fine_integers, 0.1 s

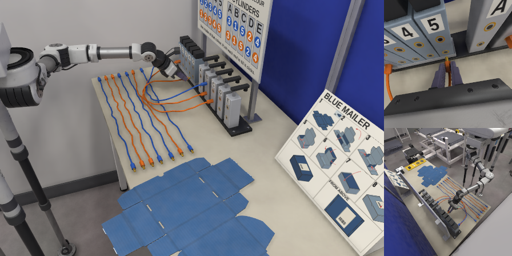R 857 302 64, 71 5 -71, 6 -100 -1, 14. Base. Camera 447 -968 847, 26 73 -63, 94 -33 0
85690,30234,6415,-28723,-830,-11939,1441,0,0,0

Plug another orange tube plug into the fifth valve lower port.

86127,30300,6508,-28734,-725,-12081,0,0,0,0
